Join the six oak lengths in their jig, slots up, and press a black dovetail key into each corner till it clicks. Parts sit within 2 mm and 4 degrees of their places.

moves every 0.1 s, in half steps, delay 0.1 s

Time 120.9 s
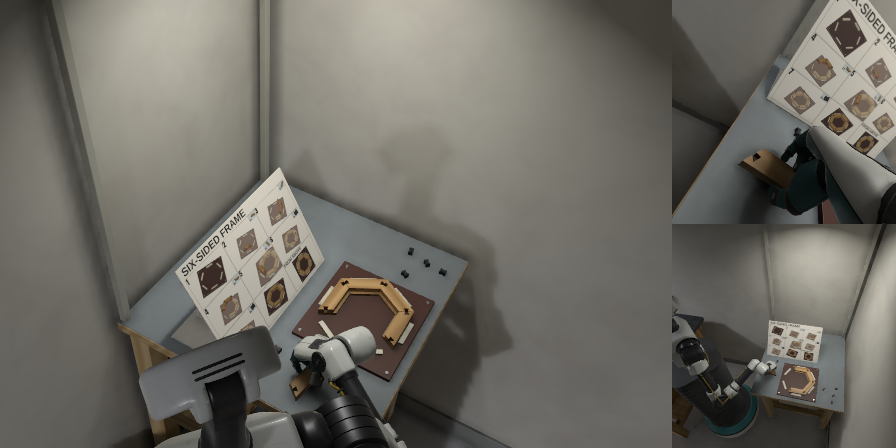C544 R508840473500600500422500562023t515520624i515573625m506543574r490540566l478539560e555801386

Rt500504500i500499500
Rt500505500
Rt500504499i500495499
Rt500509498i501488497m500500498r500500498l501500498
Rt501514496i502482495m500500497r500500497
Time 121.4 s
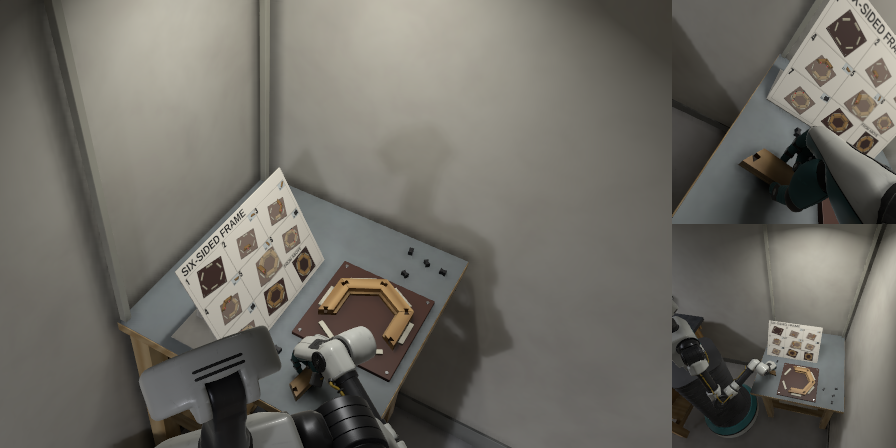C544 R508840473500600500422500562016t515525625i515570626m506543574r490540566l478539560e555801386

R498484502t501515496m500500497l501500497
R499462504500502500500t501516496m500500497r500500497
R500438510502510500500m500500497r500500497l501500498
R503426517504524501500m500500497r500500497l501500498
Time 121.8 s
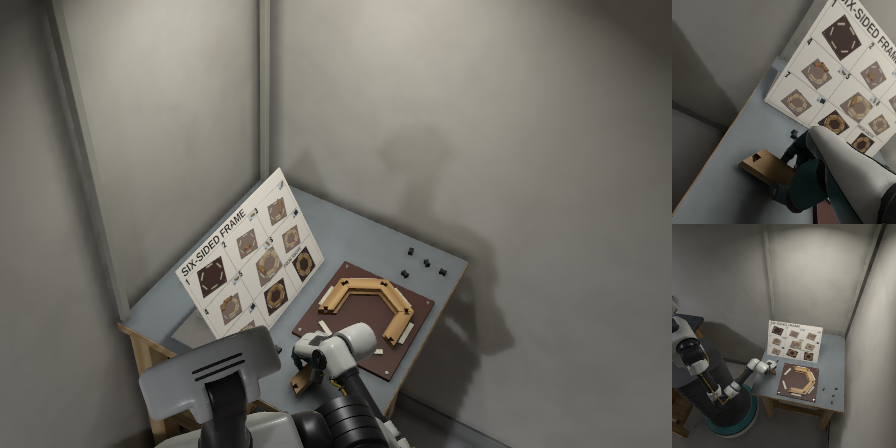C544 R508836474500600500422500563015t515525624i515568625m506543570r490540562l479540556e556801387

R506428524508534502500m500500497r500500497l500500498
R507442528507538504500
R507460528507540504500m500500497r500501497l500500498
R506468530509540506500
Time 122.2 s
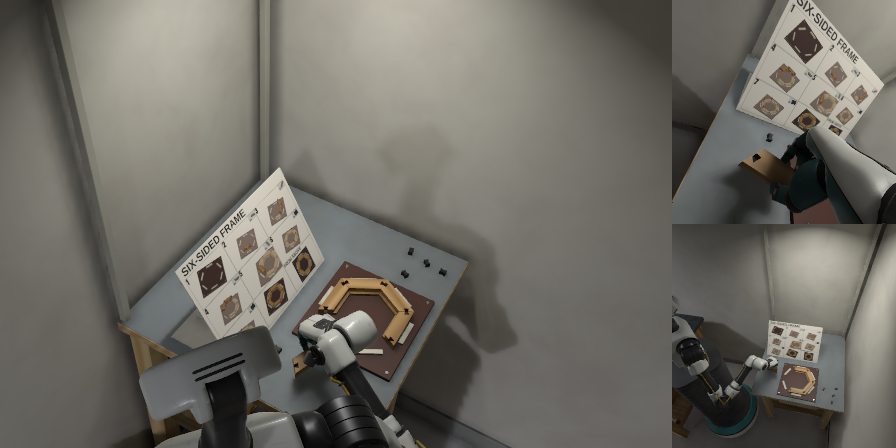C544 R509824478498600504438496578015t515525624i515568625m507544567r490540559l479540554e558799389

R509472528509540504500
R511474529507540504500m500501498r499501498l500501498
R513476529507540505500
R513480529507540505500
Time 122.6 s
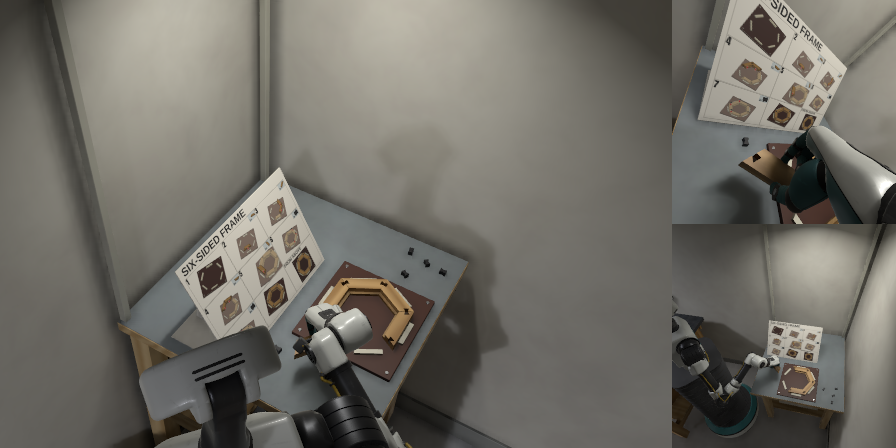C544 R511819484497599510461490592016t515525624i515568625m507544564r490541557l479540552e553802389

R513484529507540504500m500501499r500502499l500501499
R513486529505540503500
R513488529505540505500
R513490529503542505500
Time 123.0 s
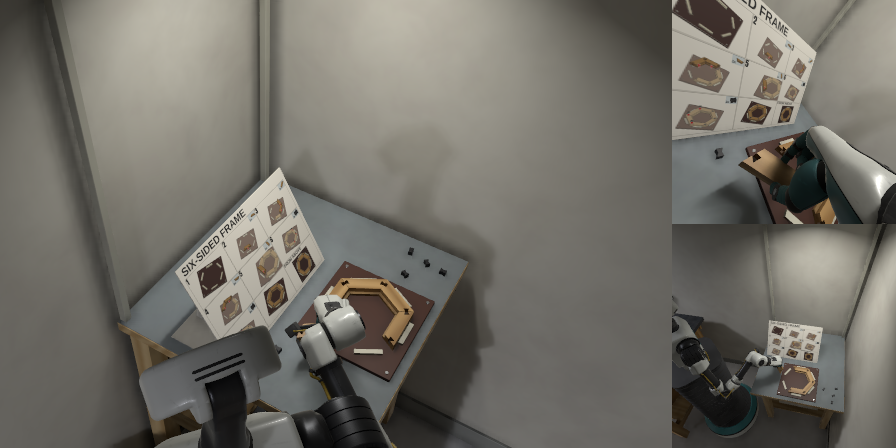C544 R514816490497599515487485598016t515525624i515568625m507545563r490543556l478541551e545805390

R513492529501542504500
R511492529499540504500
R513496527497540504500
R513496527497540504500
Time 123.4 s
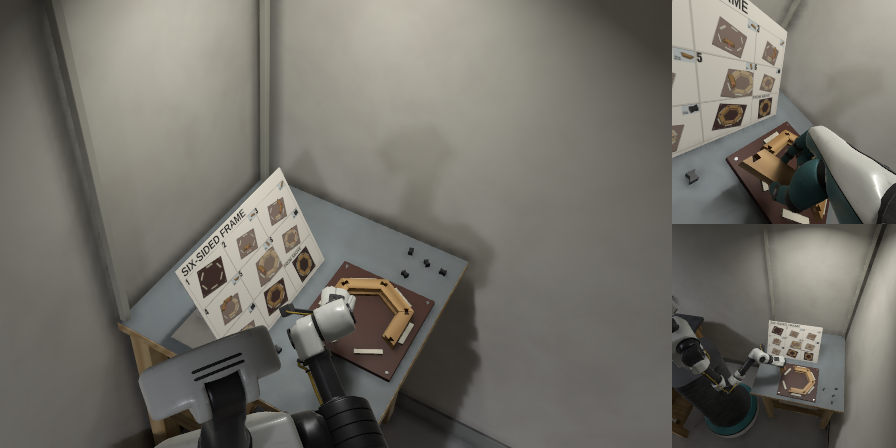C544 R517815496498599516514484598016t515525624i515568625m507545563r490543556l478541551e536806394

R511498527495542503500
R509498526495542503500
R509500526494540501500
R509504524494540501500
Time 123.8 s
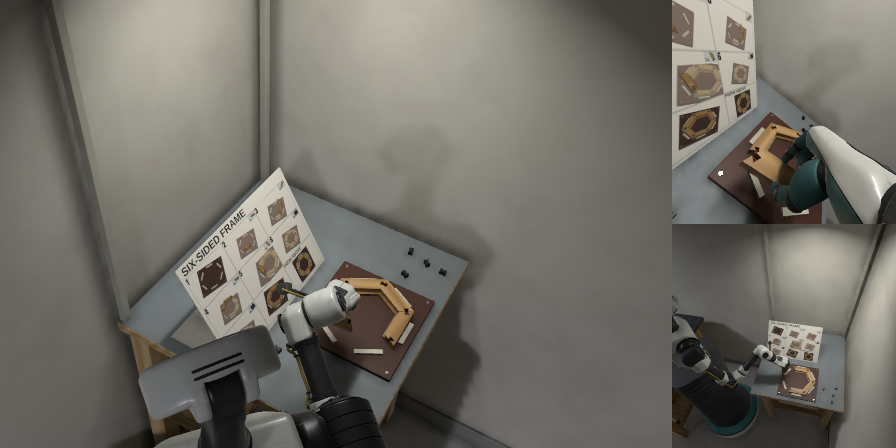C544 R520815501499599514541488590016t515525624i515568625m507545563r490543556l478541551e528805401

R510506522491540502500
R508510520491540502500
R508510520491538502500
R507514518491538502500
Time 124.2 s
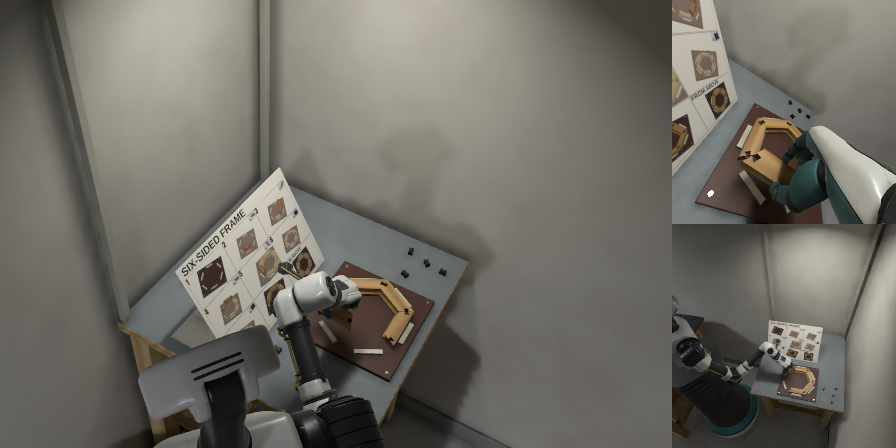C544 R522818506500600508564494577016t515525624i515568625m507545563r490543556l478541551e521803409

R507520514491540502500
R506534509490540500500
R505544507492534500500
R502550502496522499500
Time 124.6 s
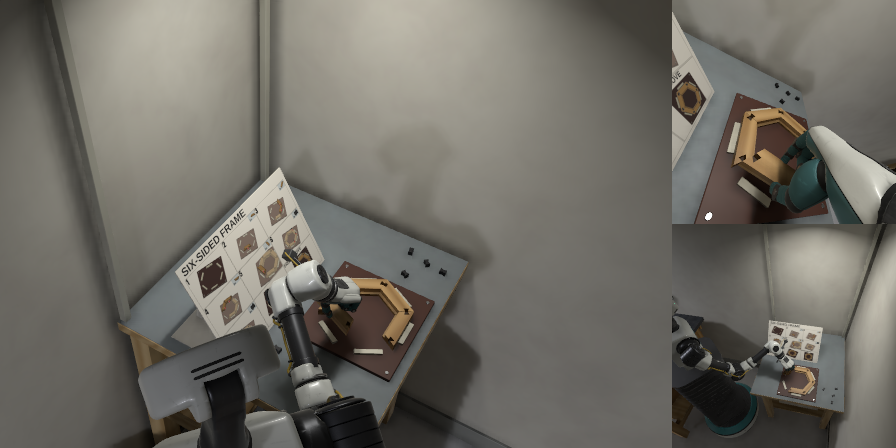C544 R524823509500600501582499558016t515525624i515568625m507545563r490543556l478541551e516799416

R502538498498510500500
R501520496
hold
hold
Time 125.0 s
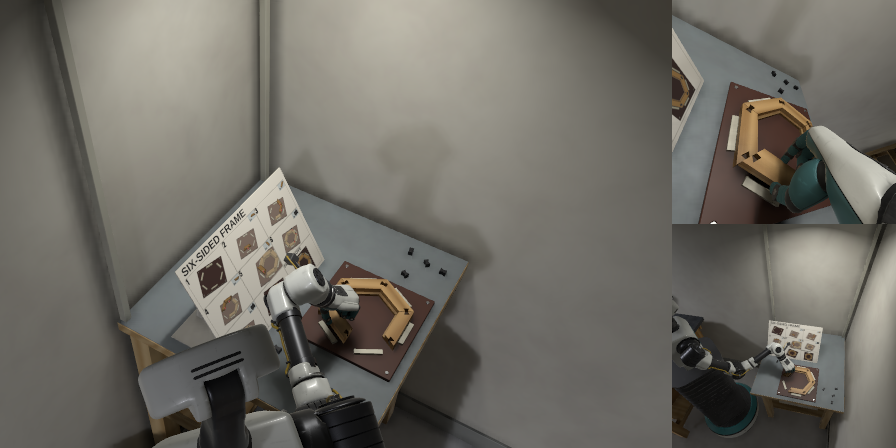C544 R524830509500600500586500552016t515525624i515568625m507545563r490543556l478541551e514798418

hold
R496500499
R496504499
R496512497
R498518498
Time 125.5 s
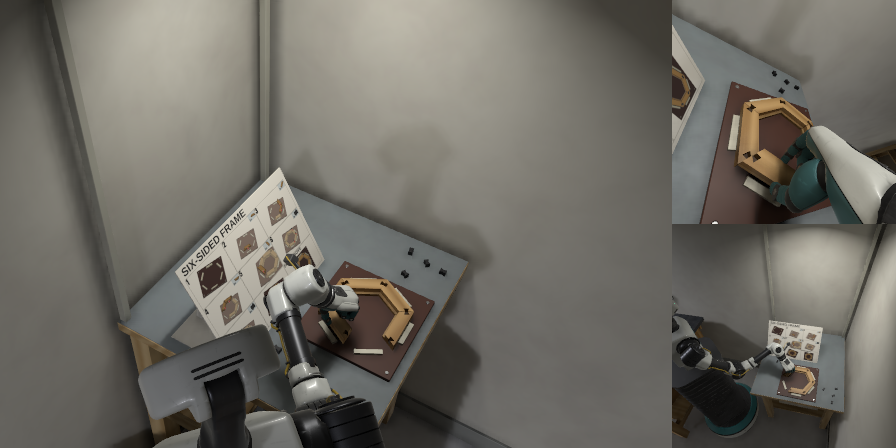C544 R524831509500600500585500552016t515525624i515568625m507545563r490543556l478541551e514798418

R500520498
R502514498
R502512498
R500508498
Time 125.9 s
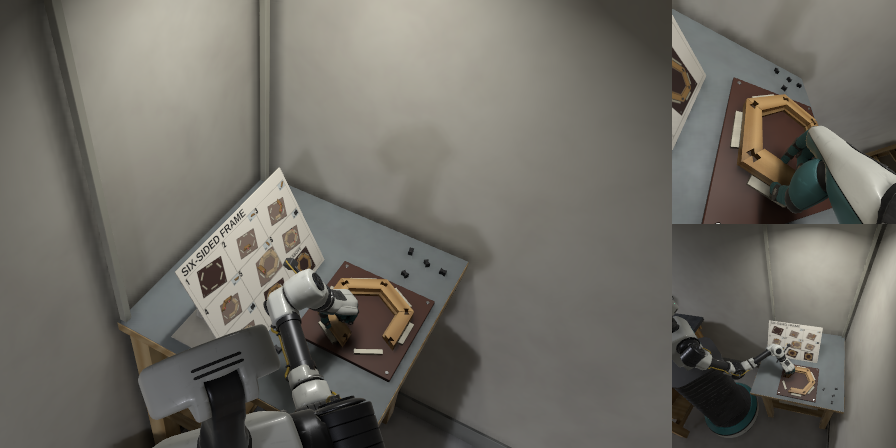C544 R524835509500600500585500552016t515525624i515568625m507545563r490543556l478541551e514798417

R498504498
R496500497
hold
hold
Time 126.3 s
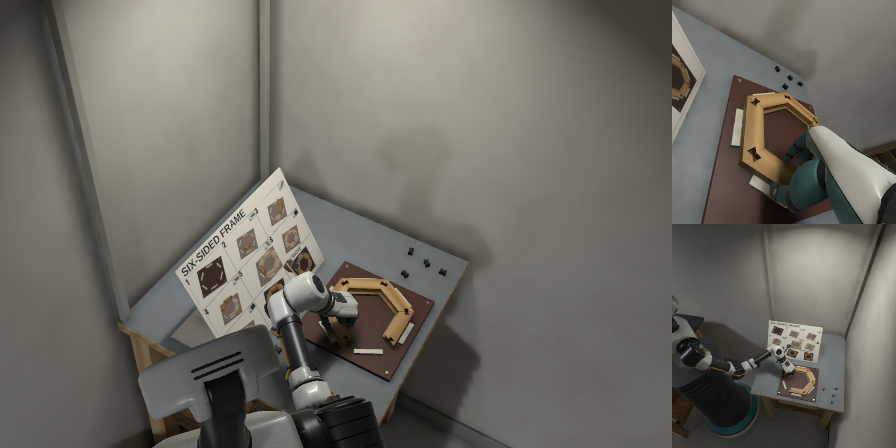C544 R524837509500600500585500552016t515525624i515568625m507545563r490543556l478541551e514798417

R497496495
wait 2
Rt500508498i501492498
Rt500499500i500499500
Rt500498500i500502500
Rt500495500i500503500
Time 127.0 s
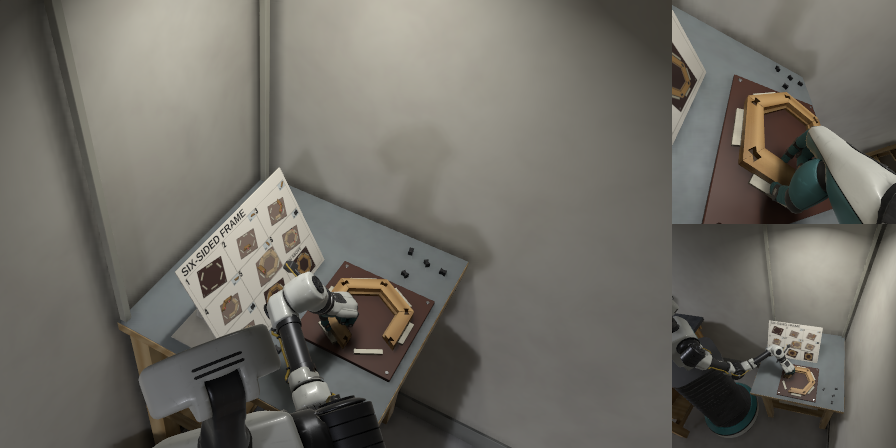C544 R524837509500600500585500552017t515525624i515569625m507545563r490543556l478541551e514798417

Rt500492500i500506500m500499503r500499502l500499501
Rt500494500i500506500m500499506r500496504l501498505
Rr500499505l500499504
Ri500501500m500500506r500499503l500499503
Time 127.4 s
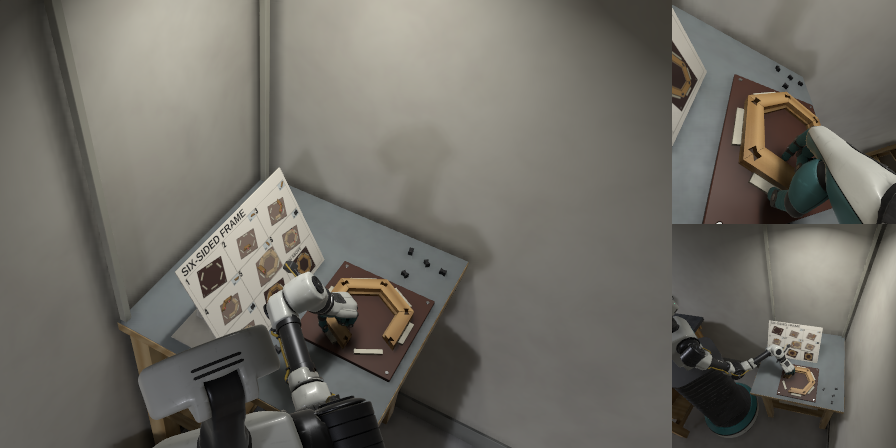C544 R524837509500600500585500552027t515518624i514576625m507544567r490541558l478540553e514798417

R500484500m500500505r500501505l501499504
R498460500502500500500m500499505l501499504
R494426501506496501500l501500504
R488398500512492500500r500500502
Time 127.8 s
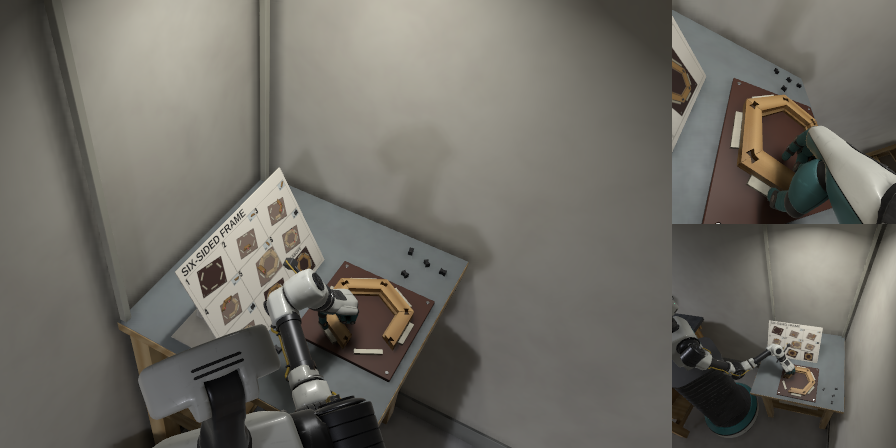C544 R524834509500600500585500552028t515517624i515576625m507544573r490541563l479539558e514798417

R484382499518488500500
R478376496527484499500r500499501
R477376493529482500500r500499501
R476378489528482502500
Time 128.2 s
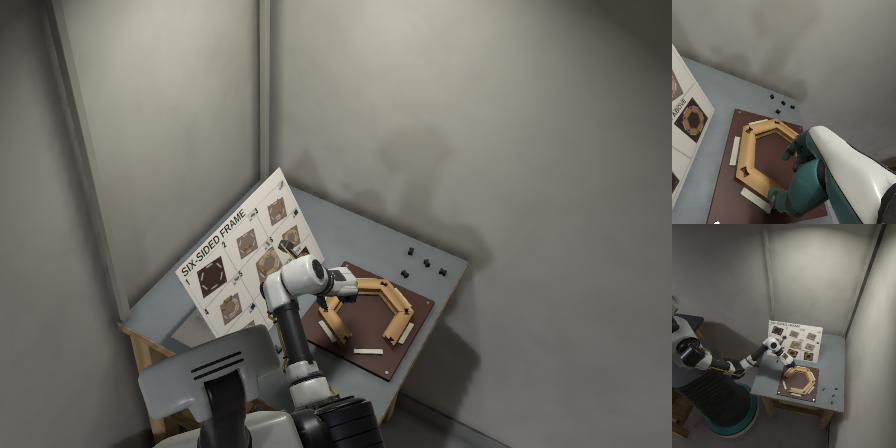C544 R520811510499599514580492559027t515517624i515576625m507543574r490541565l479539560e514798417

R476378489528482502500
R474380487528482502500
R474380485526480501500
R475380483526480501500
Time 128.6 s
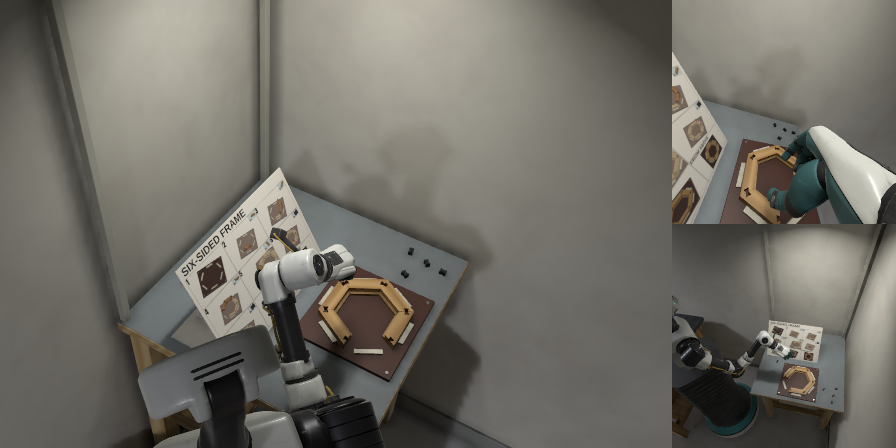C544 R516788509496595532573481566027t515517624i515576625m507543574r490540566l479539560e511798416

R473378482524480501500
R473380482524480503500
R471380480522480502500
R473382480522480500500
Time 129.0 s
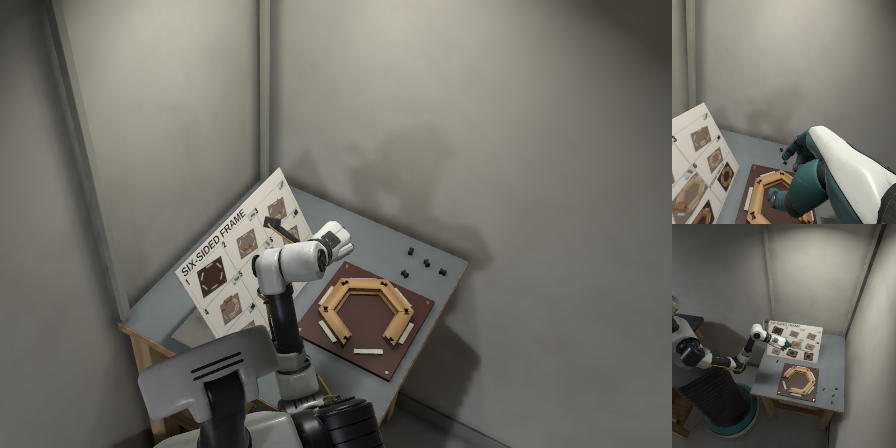C544 R511768507491589544565472570027t515517624i515576625m507543574r490540566l479539560e506795420

R472380478522480500500
R472382478520480500500
R472380476518478502500
R470382476518478502500
